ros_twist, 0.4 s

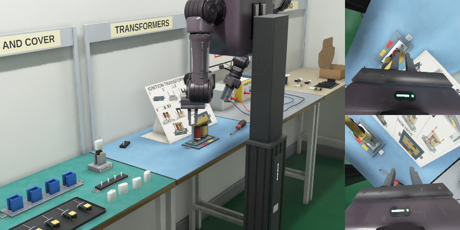R 287 -312 162, 27 33 -91, 77 -63 0, 40. L 266 3 116, 0 0 -100, 81 59 0, 16. Base. Camera -913 1665 774, 59 -75 -29, -79 -61 -1

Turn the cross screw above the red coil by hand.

right_twist: {linear: {x: 0.000, y: 0.000, z: 0.000}, angular: {x: 0.00, y: 0.00, z: 0.00}}
right_gripper: {position: 0.040}
left_twist: {linear: {x: 0.000, y: -0.002, z: 0.006}, angular: {x: 0.00, y: 0.00, z: 0.00}}
left_gripper: {position: 0.016}
cmd_vel: {linear: {x: 0.000, y: 0.000}, angular: {z: 0.000}}
